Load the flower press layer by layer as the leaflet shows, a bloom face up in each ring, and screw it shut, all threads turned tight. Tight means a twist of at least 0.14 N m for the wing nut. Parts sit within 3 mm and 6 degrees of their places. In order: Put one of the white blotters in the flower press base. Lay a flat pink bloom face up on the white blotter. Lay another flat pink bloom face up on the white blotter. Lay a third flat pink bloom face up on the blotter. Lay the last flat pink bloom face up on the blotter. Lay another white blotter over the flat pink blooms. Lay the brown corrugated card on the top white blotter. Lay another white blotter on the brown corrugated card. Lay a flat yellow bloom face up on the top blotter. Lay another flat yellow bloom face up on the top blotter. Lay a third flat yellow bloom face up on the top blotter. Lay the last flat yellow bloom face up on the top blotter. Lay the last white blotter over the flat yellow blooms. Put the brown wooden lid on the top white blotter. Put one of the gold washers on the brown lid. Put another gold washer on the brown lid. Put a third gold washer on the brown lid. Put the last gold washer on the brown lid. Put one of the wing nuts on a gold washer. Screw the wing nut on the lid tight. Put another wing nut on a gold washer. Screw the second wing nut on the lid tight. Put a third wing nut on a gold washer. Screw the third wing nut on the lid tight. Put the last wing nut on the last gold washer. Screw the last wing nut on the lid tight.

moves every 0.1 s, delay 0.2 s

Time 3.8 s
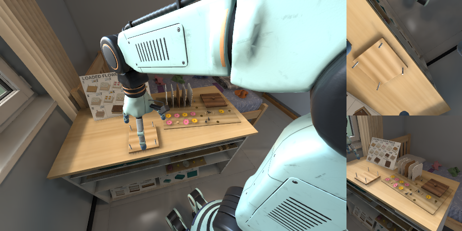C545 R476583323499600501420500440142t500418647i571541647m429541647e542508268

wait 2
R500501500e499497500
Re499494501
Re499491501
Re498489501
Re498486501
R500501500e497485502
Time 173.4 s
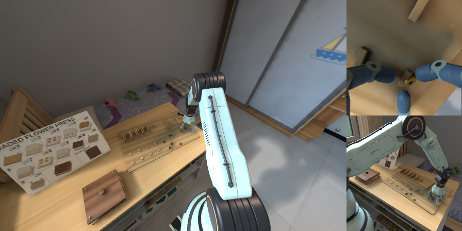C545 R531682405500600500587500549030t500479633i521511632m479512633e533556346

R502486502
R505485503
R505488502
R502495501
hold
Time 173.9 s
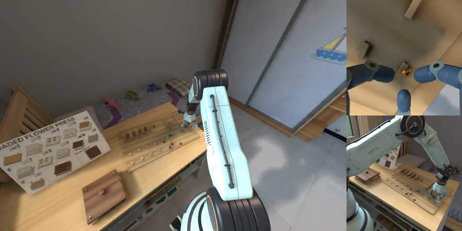C545 R532677405500600500587500549028t500478633i519511632m481511633e534553345

hold
hold
R500498495498497500500t500489501i510506503m490506502
R499496489495493500500t500485507i517510513m483510512
R498494484492490499500t500478513i517510512m483510512
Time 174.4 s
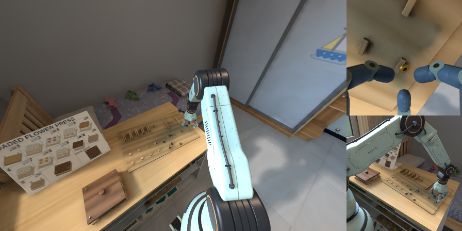C545 R533676405500600499587501550029t500478633i519511633m481511633e534552344

R498493480490488499500i514508509m487508509
R498492479489487499500m493505503
R498494481490488498500t500497501
R499502487494493499500t500499499
R500509494t500498500
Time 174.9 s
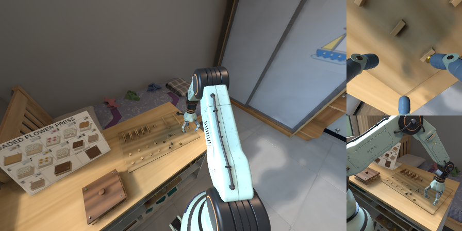C545 R532672395503599483575509566077t500454647i540523646m460523646e533551343

R500510498499500500500
R500507500
R503503502
R507501503
R508500504
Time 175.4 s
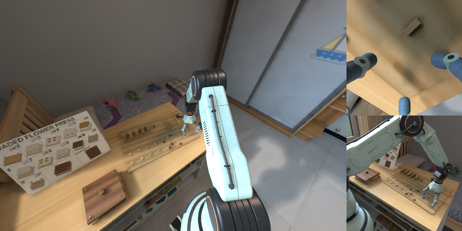C545 R533675393505598480572511569079t500452647i541524647m459524646e532553344

R508500505
R508500505
R507500504
R504500502
hold
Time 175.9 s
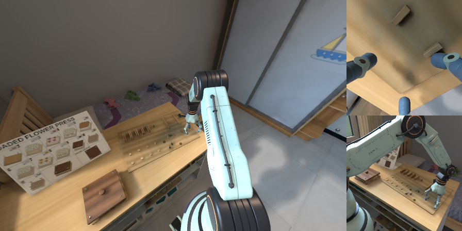C545 R537676395505598480572511569079t500452647i541524647m459524646e534554345

R500495500
R500491500
R500494500
hold
R500500500
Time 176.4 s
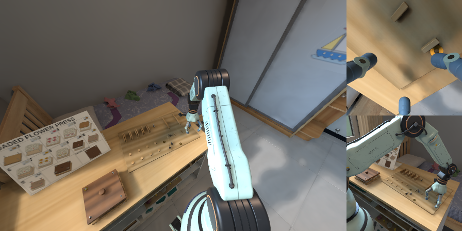C545 R537673395505598480572510569079t500452647i541524647m459524646e535553345

hold
R500501500
R500507500
R499512501
R499512501
R500508500
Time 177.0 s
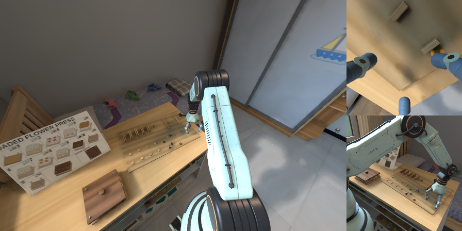C545 R537675395505598480572511569079t500452647i541524647m459524646e535554345

R503504497
R506503493
R506503491
R506503490i500502501
R506503490
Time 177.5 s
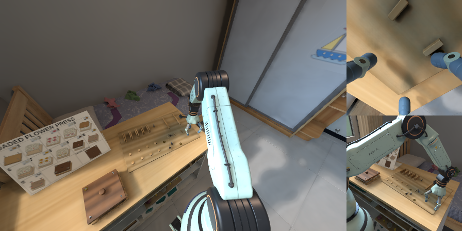C545 R538678394505598481572510569080t500452647i542523646m459524646e535555346

R505502491
R503501495
R501500498
R500496499
R500492501t500506498i495497499m505497498
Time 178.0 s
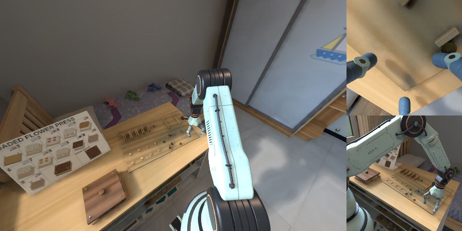C545 R541678390505598481572510569080t500452647i542525647m459524646e537553345

R499491506502500500500t500511492i490494491m510494491
R497493511504500501500t500512490i490494490m512492487
R496498514507500502500t500512488i490493488m511493489
R496502516509500502500t500510493i490494493m510494495
R497503515509500502500i491494496m509495498
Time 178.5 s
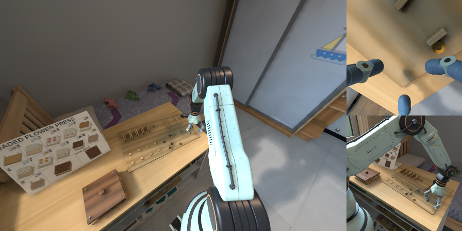C545 R540675394504599484572508569055t500464638i531518638m471517636e536551343

R497503513508500502500i492496499m505497500
R498502509506500502500t500503500m503498500
R499501506505500501500t500505500
R499501503t500500499i497498499m503498499
Rt500501498i495497497m506497497
